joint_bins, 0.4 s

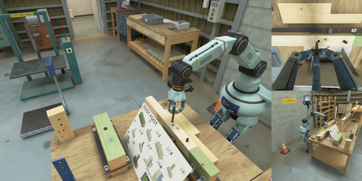R joints -5 40 56 -1 75 -55, 621 51 246, 0 -1 -100, 49 87 0, 6, tips 0 -11 146, 9 5 146, -10 5 146. Torso joints 260. Base. Camera 1062 554 845, -32 -75 -58, -91 41 -2

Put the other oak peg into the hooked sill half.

126 130 132 129 121 130 4 128 128 128 128 128 128 128 128 128 128 128 128 128
